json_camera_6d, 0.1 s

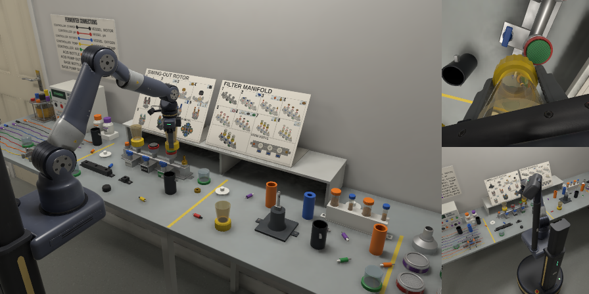R -213 -21 1639, 1 90 43, -4 -42 90, 58. Base. Camera 853, -1 -90 -43
{"arm": {"position": [-0.213, -0.021, 1.639], "rotation": [-0.999, 0.029, -0.029, -0.038, -0.424, 0.905], "gripper": 0.058}, "base": [0.000, 0.000, 0.000]}

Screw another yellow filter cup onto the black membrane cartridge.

{"arm": {"position": [-0.251, -0.035, 1.674], "rotation": [-0.935, 0.159, -0.317, -0.354, -0.392, 0.849], "gripper": 0.048}, "base": [0.000, 0.000, 0.000]}
